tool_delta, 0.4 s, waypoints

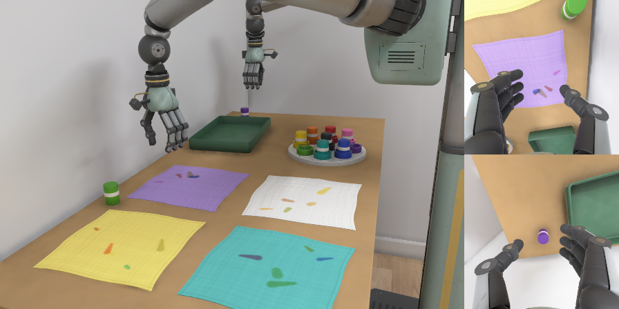R 89 283 1711, 0 100 1, -44 1 -90, 61, tips 0 -40 145, 23 39 147, 0 38 147, -23 38 147. L -190 312 1024, 0 100 0, -81 0 58, 61, tips 0 40 145, 23 -39 146, 0 -38 147, -23 -38 147. Base. Camera 443, -1 33 95, 100 4 0

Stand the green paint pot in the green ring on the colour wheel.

R500500500500500500501t500500500i500501500m500500500r500500500 L648561512501500461501t500500500m500500500r500500500 B500500500
